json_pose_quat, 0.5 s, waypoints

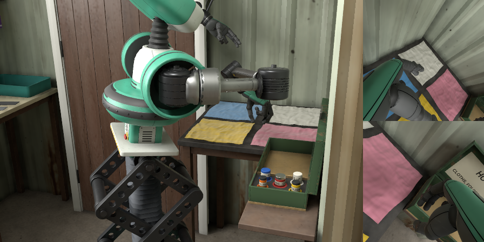R 439 58 909, 0 0 -100, 91 -42 0, 26, tips 15 27 125, 24 68 125, 6 67 125, -10 40 66, -22 39 60. L 478 470 1147, 9 -84 -53, -87 -33 38, 96, tips 15 12 123, 23 -106 124, 6 -106 125, -10 -40 66, -22 -39 59. Base. Camera -242 -1381 1487, 24 91 -34, 96 -26 -3
{"right": {"position": [0.439, 0.058, 0.909], "rotation": [0.003, -0.841, -0.540, 0.000], "gripper": 0.026, "thumb": [0.015, 0.027, 0.125], "index": [0.024, 0.068, 0.125], "middle": [0.006, 0.067, 0.125], "ring": [-0.010, 0.040, 0.066], "little": [-0.022, 0.039, 0.060]}, "left": {"position": [0.478, 0.470, 1.147], "rotation": [0.399, 0.766, -0.422, 0.275], "gripper": 0.096, "thumb": [0.015, 0.012, 0.123], "index": [0.023, -0.106, 0.124], "middle": [0.006, -0.106, 0.125], "ring": [-0.010, -0.040, 0.066], "little": [-0.022, -0.039, 0.059]}, "base": [0.000, 0.000, 0.000]}

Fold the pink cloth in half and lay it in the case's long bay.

{"right": {"position": [0.439, 0.058, 0.908], "rotation": [0.003, -0.841, -0.540, 0.001], "middle": [0.007, 0.067, 0.125], "ring": [-0.010, 0.041, 0.065]}, "left": {"position": [0.575, 0.382, 1.014], "rotation": [0.380, 0.681, -0.563, 0.273], "little": [-0.021, -0.039, 0.059]}}
